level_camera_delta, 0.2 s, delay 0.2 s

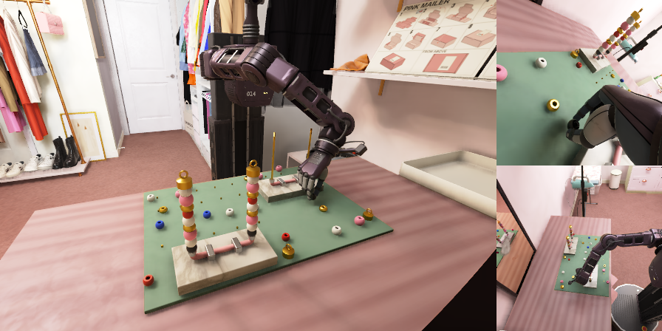R 181 338 563, 0 100 1, -77 0 -64, 6, tips 13 24 105, 13 50 106, 6 37 58, -8 34 52, -18 33 47. Base. Camera 370, 0 41 91, 100 -1 0

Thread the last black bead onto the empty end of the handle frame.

R497450495500472500494t501511497i502489497m500500496r500500497l500501498 B500500500
